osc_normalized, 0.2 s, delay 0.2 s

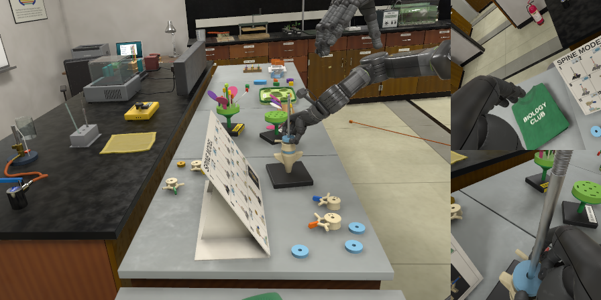R 475 -445 143, 50 4 -86, 9 -100 0, 24, tips 16 20 107, 16 74 107, 6 45 66, -10 42 58, -21 41 53. L 500 -5 521, 0 0 -100, -100 0 0, 96, tips 15 12 123, 21 -106 124, 4 -106 125, -13 -107 122, -28 -104 102. Base. Camera 857 669 638, -13 -90 -40, -98 18 -7

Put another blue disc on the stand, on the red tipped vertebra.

[-0.001, -0.004, 0.002, 0.000, 0.000, 0.000, 0.58, 0.000, 0.000, 0.000, 0.000, 0.000, 0.000, 0.000, 0.000, 0.000, 0.000, 0.000, 0.000, 0.000, 0.000, 0.000, 0.000, 0.000, 0.000, 0.000, 0.000, 0.000, -1.00, 0.000, 0.000, 0.000, 0.000, 0.000, 0.000, 0.000, 0.000, 0.000, 0.000, 0.000, 0.000, 0.000, 0.000, 0.000, 0.000, 0.000, 0.000]
